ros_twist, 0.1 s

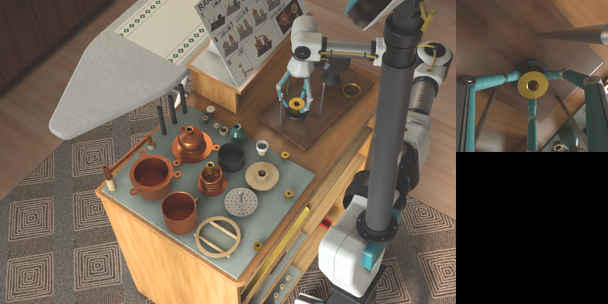R 479 -473 51, -4 13 -99, -4 99 13, 44, tips 0 -29 198, 25 13 198, -24 14 199. Base. Camera -146 678 1615, 37 -45 -81, -81 -58 -4

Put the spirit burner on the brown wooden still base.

twist: {linear: {x: 0.002, y: -0.004, z: -0.025}, angular: {x: 0.00, y: 0.00, z: 0.00}}
gripper: {position: 0.029}
thumb: {thumb_x: 0.000, thumb_y: 0.000, thumb_z: 0.000}
index: {index_x: 0.000, index_y: 0.000, index_z: 0.000}
middle: {middle_x: 0.000, middle_y: 0.000, middle_z: 0.000}
cmd_vel: {linear: {x: 0.000, y: 0.000}, angular: {z: 0.00}}
